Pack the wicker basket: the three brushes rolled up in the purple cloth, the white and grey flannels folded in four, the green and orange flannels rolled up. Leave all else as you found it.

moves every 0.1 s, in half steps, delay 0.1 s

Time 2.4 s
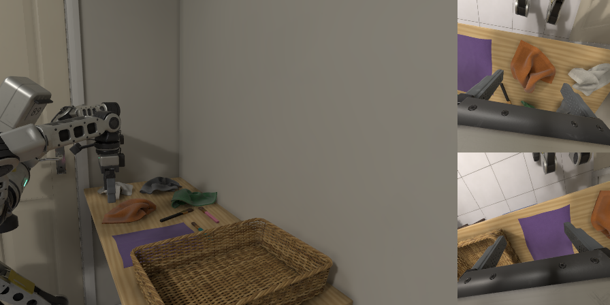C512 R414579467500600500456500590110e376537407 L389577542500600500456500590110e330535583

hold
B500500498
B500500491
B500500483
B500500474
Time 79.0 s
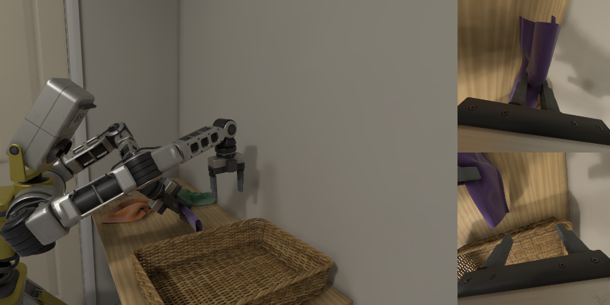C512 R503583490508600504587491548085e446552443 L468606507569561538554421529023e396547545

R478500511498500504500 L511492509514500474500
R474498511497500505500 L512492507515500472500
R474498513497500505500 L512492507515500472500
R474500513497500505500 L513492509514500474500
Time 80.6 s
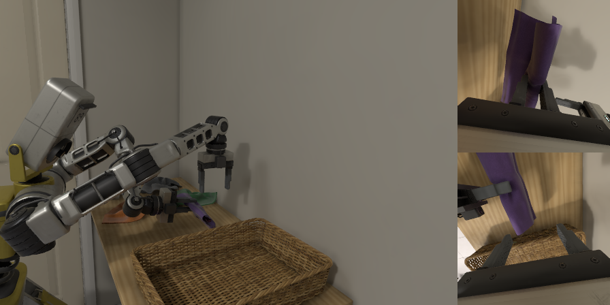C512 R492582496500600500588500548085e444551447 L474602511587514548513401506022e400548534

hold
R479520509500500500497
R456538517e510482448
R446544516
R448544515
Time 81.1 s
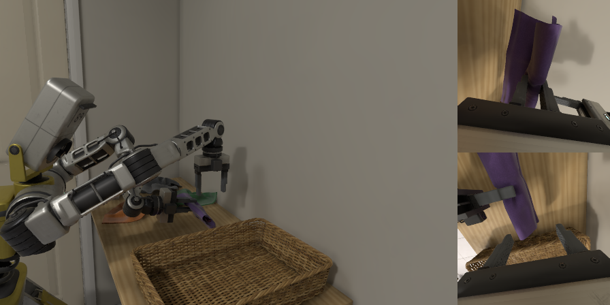C512 R487587497500600499588500548082e446549441 L474602511587514548513401506022e400548534

R466546511
R484546505
R493546501
R495544502
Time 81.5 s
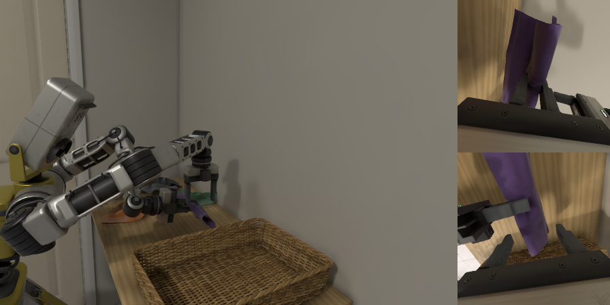C512 R480596500500600499588500548082e448549436 L474602511587514548513401506022e400548534

R496536503 L500500500
R498526499
R500522500
R500520500
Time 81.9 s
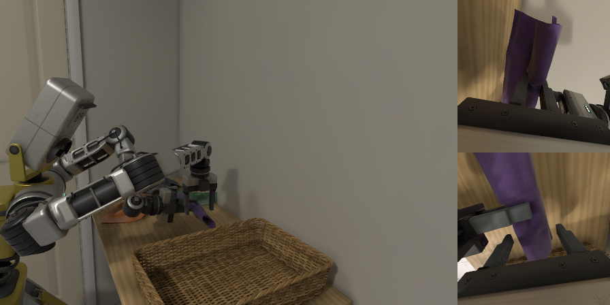C512 R479605500500600499588500548082e449552434 L474602511587514548513401506022e400548534

R500512500
R500504500
hold
R500500500500500500496
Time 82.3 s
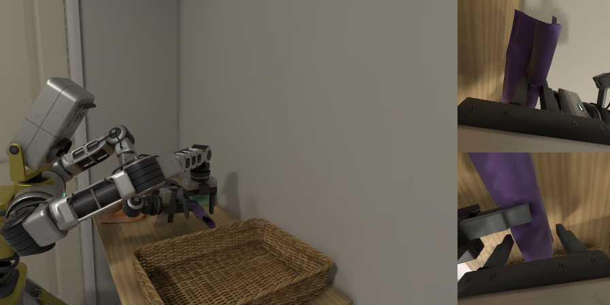C512 R479607500500600499588500548082e450553434 L474602511587514548513401506022e400548534

hold
R498500499
hold
R500500500500500500496
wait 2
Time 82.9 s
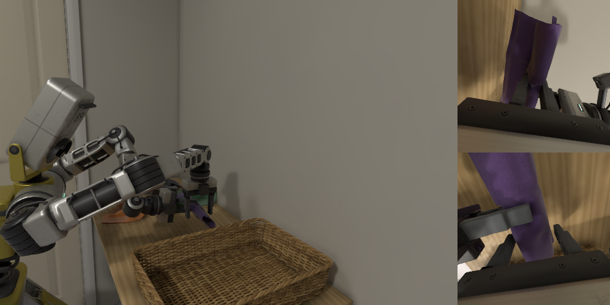C512 R479607500500600499588500548074e450553434 L474602511587514548513401506022e400548534

hold
R499500502500500500496
R498500499
R498500499500500500496
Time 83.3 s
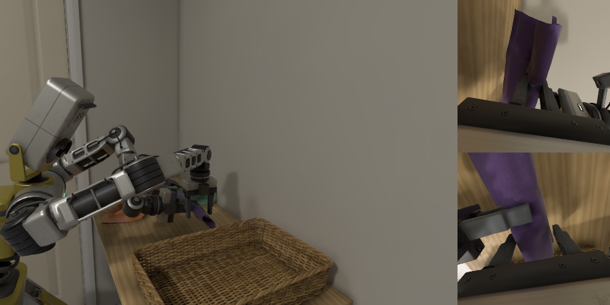C512 R479607500500600499588500548070e450553434 L474602511587514548513401506022e400548534

hold
R500498500500500500496
hold
R500500500500500500496
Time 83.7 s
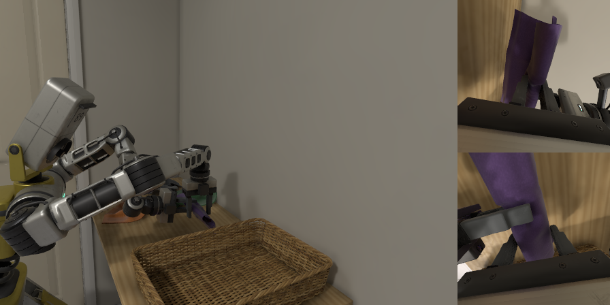C512 R478607499500600499588500548062e450553434 L474602511587514548513401506022e400548534

hold
R500500500500500500496
R498500499
R498500499500500500496
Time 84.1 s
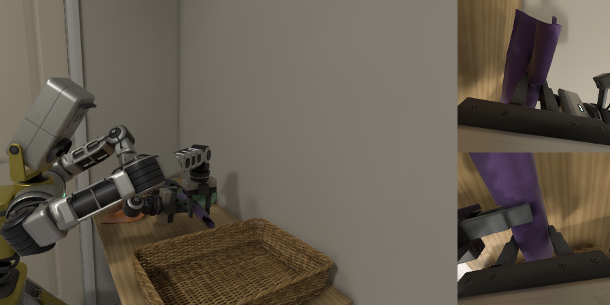C512 R478607499500600499588500548054e450553434 L474602511587514548513401506022e400548534

R500500500
R500500500500500500496
hold
R500500500500500500496
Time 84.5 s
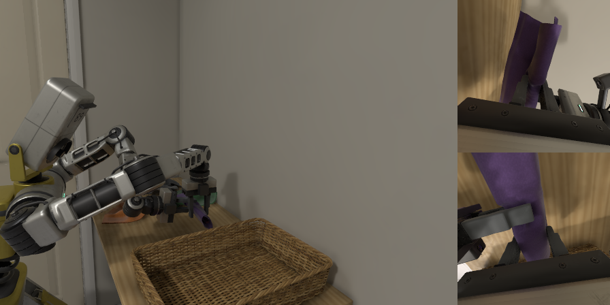C512 R478607499500600499588500548046e450553433 L474602511587514548513401506022e400548534

hold
R500500500500500500496
hold
R500500500500500500496 L501500498501500498500
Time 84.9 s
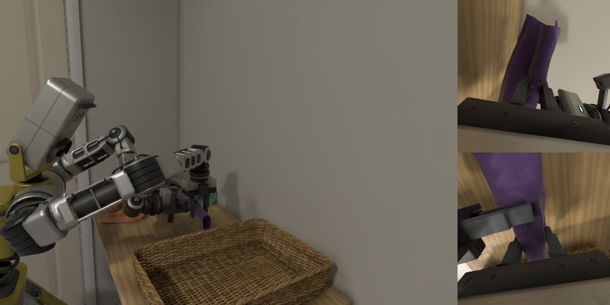C512 R478607499500600499588500548040e450553433 L474602511587515548513401506022e400548534

hold
R499498502502500501496
R497498501
R497500501500500500496
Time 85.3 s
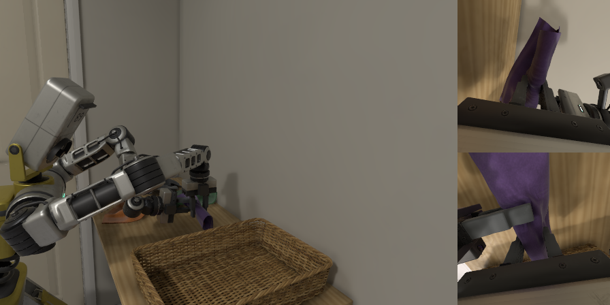C512 R478607499500600500588500548034e450553433 L474602511587514548512401506022e400548534

R500500500
R500500500500500500496
hold
R499500502500500500496
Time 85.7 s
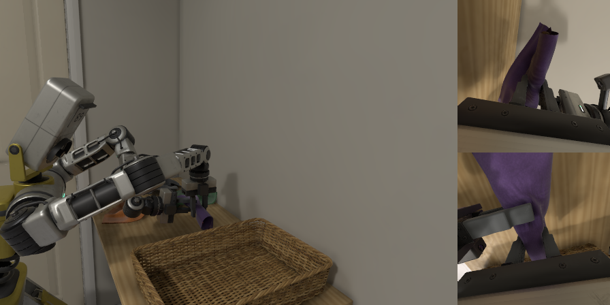C512 R478607499500600500588500548030e450552433 L474602511587514548513401506022e400548534

hold
R500500500499500502496
hold
R500502500500500500496
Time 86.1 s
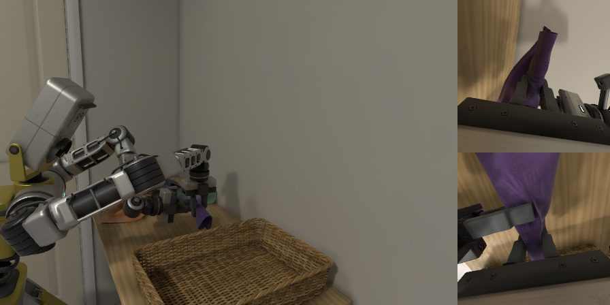C512 R478607499500600500588500548026e450552433 L474602511587514548512401506022e400548534

hold
R498500499500500500496
hold
R497500501499500502496
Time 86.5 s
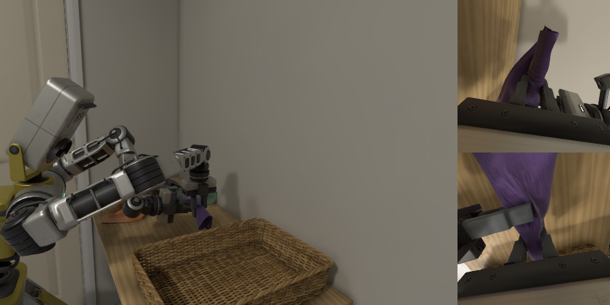C512 R478607499501600500588499548024e450552433 L474602511587514548513401506022e400548534

hold
hold
hold
hold
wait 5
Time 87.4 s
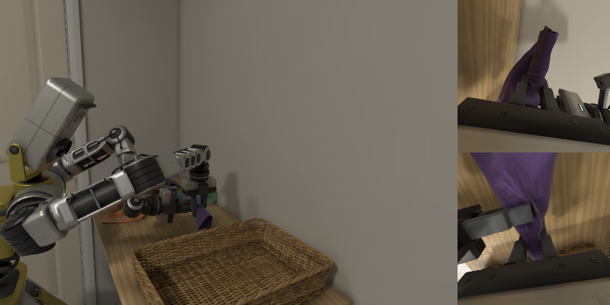C512 R478607499500600500588500548024e450552433 L474602511587514548512401506022e400548534

hold
L502500501498500499526
hold
L502500501500500500500
R497500501500498500496
hold
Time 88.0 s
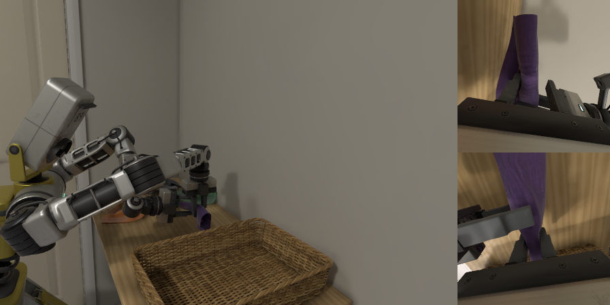C512 R478607499500600500588500547022e450552433 L474602511587514548513401507049e400548534

R498502499499500502496
hold
R496502498499498502506 L503498504
L497496501
